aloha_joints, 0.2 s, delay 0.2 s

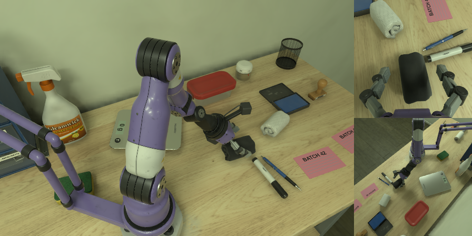R joints 2 21 138 37 -6 -127, 290 -165 54, 37 -61 -70, -86 -51 0, 82. Camera -241 -161 666, 66 24 -71, 33 -94 -2
[0.029, 0.369, 2.410, 0.651, -0.113, -2.222, 1.00]

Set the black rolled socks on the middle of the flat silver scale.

[0.032, 0.505, 2.409, 0.665, -0.220, -2.139, 0.51]
